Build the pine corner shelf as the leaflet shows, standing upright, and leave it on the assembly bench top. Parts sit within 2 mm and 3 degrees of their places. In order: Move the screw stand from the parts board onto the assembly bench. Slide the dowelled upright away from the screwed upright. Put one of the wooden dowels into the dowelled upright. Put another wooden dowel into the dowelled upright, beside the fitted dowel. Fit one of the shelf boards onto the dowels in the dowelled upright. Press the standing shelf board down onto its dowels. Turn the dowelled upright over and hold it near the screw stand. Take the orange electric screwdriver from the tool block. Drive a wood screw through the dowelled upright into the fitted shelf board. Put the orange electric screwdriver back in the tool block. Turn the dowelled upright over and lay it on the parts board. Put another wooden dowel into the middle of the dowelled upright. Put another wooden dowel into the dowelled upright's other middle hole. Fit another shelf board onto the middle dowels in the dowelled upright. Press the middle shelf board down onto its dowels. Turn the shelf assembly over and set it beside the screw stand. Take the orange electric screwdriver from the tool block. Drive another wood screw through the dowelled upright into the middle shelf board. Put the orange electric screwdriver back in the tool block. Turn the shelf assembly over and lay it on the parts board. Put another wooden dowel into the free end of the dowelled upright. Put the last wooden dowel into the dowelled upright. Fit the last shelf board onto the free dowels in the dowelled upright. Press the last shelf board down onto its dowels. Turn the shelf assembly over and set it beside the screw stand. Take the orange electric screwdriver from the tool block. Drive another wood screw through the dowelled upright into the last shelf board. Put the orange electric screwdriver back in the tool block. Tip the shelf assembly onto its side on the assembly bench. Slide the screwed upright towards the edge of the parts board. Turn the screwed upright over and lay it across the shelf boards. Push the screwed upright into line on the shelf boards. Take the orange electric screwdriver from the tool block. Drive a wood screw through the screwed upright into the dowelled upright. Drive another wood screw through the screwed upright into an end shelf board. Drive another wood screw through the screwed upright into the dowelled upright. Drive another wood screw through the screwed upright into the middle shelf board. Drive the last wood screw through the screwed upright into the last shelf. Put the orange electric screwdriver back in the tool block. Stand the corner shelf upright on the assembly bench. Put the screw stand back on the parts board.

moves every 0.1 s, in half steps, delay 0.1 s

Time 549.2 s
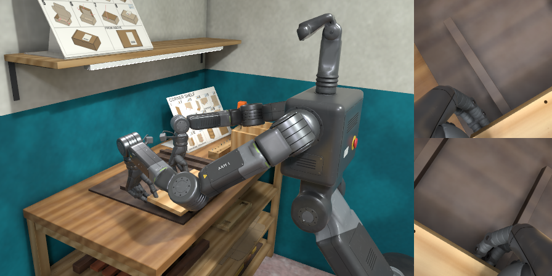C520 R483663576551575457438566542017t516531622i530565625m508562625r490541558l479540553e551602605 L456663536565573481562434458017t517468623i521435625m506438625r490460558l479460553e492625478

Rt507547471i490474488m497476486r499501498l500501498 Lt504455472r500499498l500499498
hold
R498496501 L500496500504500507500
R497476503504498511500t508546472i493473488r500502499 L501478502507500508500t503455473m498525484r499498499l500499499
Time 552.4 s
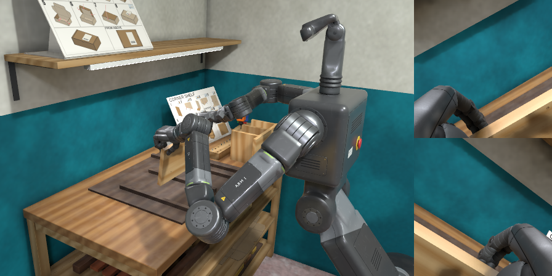C520 R497620585465592514422463551009t516535622i522560623m506560623r490543556l478542551e575582632 L470620545483591538577537448010t513465622i521440623m506441622r490457556l478458550e507631450

L506494500499500503500t503458474i498517493m498520489 B451471486
B447469485
Li501520491 B444467484
Li499519491 B443467484
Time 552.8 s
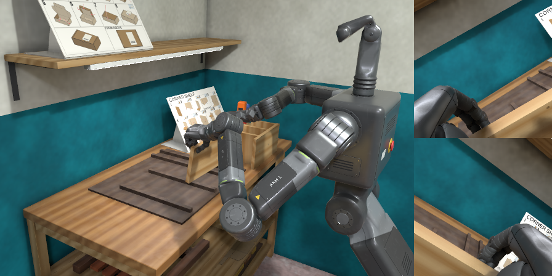C520 R526619587465592516425462554009t516535622i522560623m506560623r490543556l478542551e603582632 L498619549483591539575537445010t513465622i522440623m505441623r490457556l478458550e527631452

B446469485
B450471486
Rt501541475m499479489 B455474487
B463479489
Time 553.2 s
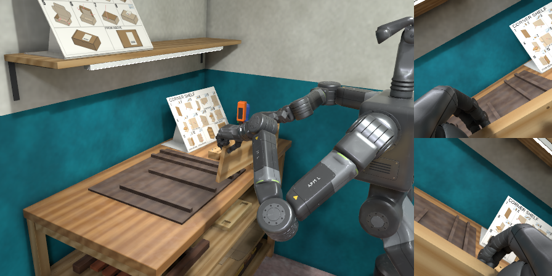C520 R555619588465592517427462557009t516535622i522560623m506560623r490543556l478542551e634582629 L525619551485591539572537442010t512465622i522440623m505441623r490457556l478458550e551631454

B472483492
B484490495
B494496498
hold
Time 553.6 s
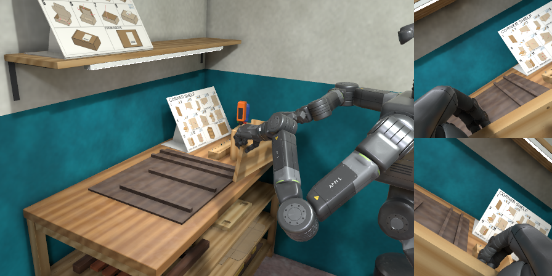C520 R569619589465592518429462559009t515535622i522560623m505560623r490543556l478542551e652582628 L539619552485591540571538440010t512465622i522440623m505441623r490457556l478458550e564631454

hold
Lm500519490
hold
hold
